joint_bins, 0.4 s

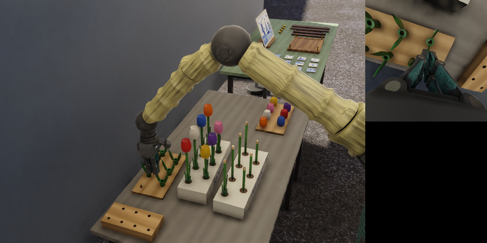R joints 127 21 -19 84 5 -40 -10, 762 -597 89, 0 1 -100, 38 93 0, 3. Torso joints 617. Base. Camera 619 574 1043, 1 -85 -53, -100 3 -5

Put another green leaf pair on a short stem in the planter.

139 123 122 130 131 118 126 0 128 128 128 128
